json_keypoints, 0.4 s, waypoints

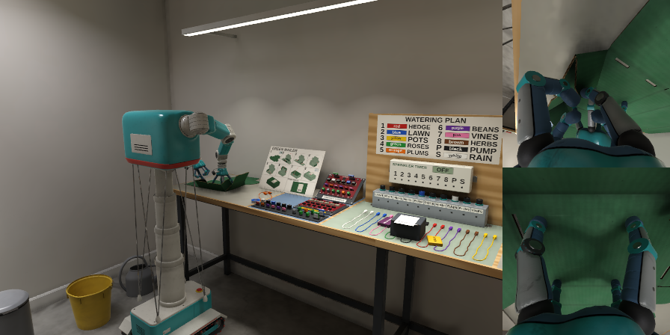R 472 -1 862, 0 0 -100, 65 76 0, 126, tips 0 -74 123, 73 0 123, 0 73 123, -73 0 123. L 380 90 917, 4 -34 -94, 16 93 -33, 4, tips 0 -2 122, 19 0 91, 0 -20 91, -19 0 91. Base. Camera -1204 -1672 1454, 75 63 -20, 64 -77 -2
{"right": {"points": [471.7, -0.9, 982.0, 424.5, -56.4, 861.9, 519.3, 54.7, 862.1], "thumb": [0.0, -73.5, 122.7], "index": [73.4, 0.0, 122.8], "middle": [0.0, 73.1, 122.9], "ring": [-73.1, 0.0, 122.8]}, "left": {"points": [375.6, 130.7, 1029.5, 382.3, 100.8, 912.8, 378.4, 78.5, 920.8], "thumb": [0.0, -2.2, 121.9], "index": [19.4, 0.0, 90.8], "middle": [0.0, -19.6, 90.8], "ring": [-19.3, 0.0, 91.3]}, "base": [0.0, 0.0, 0.000]}

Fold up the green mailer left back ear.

{"right": {"points": [470.7, -1.9, 967.0, 426.1, -54.4, 846.9, 515.8, 50.6, 847.1], "thumb": [0.0, -63.1, 126.2], "index": [66.8, 0.0, 125.0], "middle": [0.0, 71.0, 123.9], "ring": [-69.6, 0.0, 124.5]}, "left": {"points": [393.5, 188.3, 1037.9, 401.4, 155.4, 922.0, 398.6, 131.1, 931.7], "thumb": [0.0, 0.2, 123.3], "index": [19.3, 0.0, 90.6], "middle": [0.0, -19.7, 90.5], "ring": [-19.4, 0.0, 91.6]}, "base": [-0.1, 0.0, 0.000]}
